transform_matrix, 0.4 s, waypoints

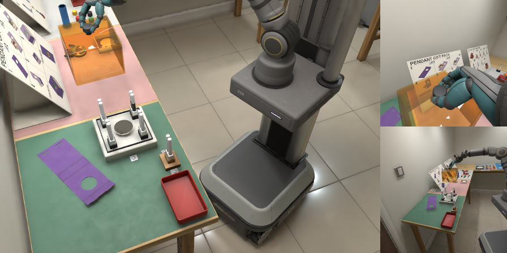R 536 -375 310, 64 12 -76, 18 -98 0, 24, tips 13 20 104, 18 56 105, 3 58 105. Base. Camera 1042 553 1008, -47 -46 -75, -71 71 1
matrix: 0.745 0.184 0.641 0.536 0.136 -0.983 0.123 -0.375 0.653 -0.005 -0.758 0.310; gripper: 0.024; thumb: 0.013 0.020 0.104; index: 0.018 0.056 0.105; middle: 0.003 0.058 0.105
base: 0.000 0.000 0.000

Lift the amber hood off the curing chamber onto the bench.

matrix: 0.744 0.181 0.643 0.524 0.135 -0.983 0.121 -0.418 0.654 -0.003 -0.757 0.207; gripper: 0.010; thumb: 0.016 0.040 0.098; index: 0.017 0.043 0.101; middle: 0.003 0.050 0.103
